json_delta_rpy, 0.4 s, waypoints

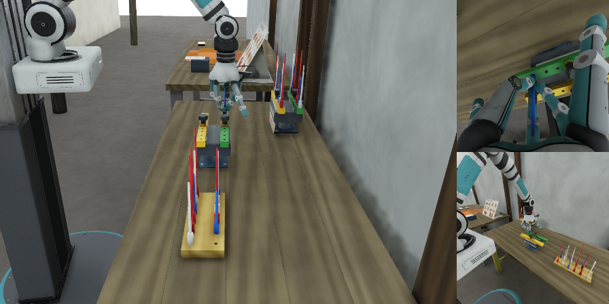R 569 -56 159, 0 0 -100, -100 -9 0, 2, tips 0 -8 147, 107 -35 135, 6 7 147, -6 8 147, -104 -34 136. Base. Camera 361 -1269 561, 16 89 -42, 98 -17 2

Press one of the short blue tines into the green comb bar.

{"arm": {"position": {"x": -0.1, "y": 0.8, "z": 10.2}, "rotation": {"roll": 0.1, "pitch": 0.1, "yaw": -0.1}, "grip": 0.00, "thumb": {"thumb_x": 0.0, "thumb_y": 3.3, "thumb_z": -1.4}, "index": {"index_x": 1.9, "index_y": -0.2, "index_z": -1.0}, "middle": {"middle_x": -2.6, "middle_y": -4.1, "middle_z": -1.4}, "ring": {"ring_x": 2.3, "ring_y": -2.2, "ring_z": -1.1}, "little": {"little_x": -1.0, "little_y": 0.0, "little_z": 0.0}}, "base": {"forward": 0.1, "left": 0.0, "turn_left": 0.0}}
